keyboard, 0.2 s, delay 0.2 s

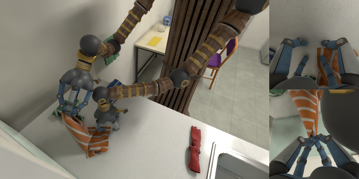R -273 485 318, -35 70 -62, 24 -57 -79, 0, tips 0 -7 178, 14 -1 180, 0 13 180, -13 -2 181. L -155 772 401, 0 100 0, 71 0 -71, 72, tips 0 46 179, 46 0 179, 0 -46 179, -45 0 178. Camera 1701, 0 75 67, 100 0 0

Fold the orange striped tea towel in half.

R> a2 s2 x1 thumb 0 -4 2 index 4 0 3 middle 0 5 3 ring -5 0 3 L> a3 s2 x13 thumb 0 -3 0 index -2 0 0 middle 0 2 0 ring 2 0 -1
